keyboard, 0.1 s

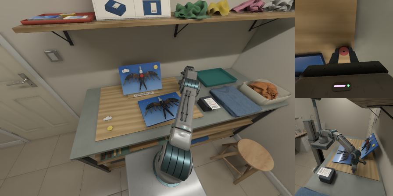R 361 687 758, -1 100 -1, 95 1 30, 31. Base. Head -14 47. Camera 1543, 0 73 68, 100 0 0

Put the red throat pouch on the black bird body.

> a6 r13 s5 x13
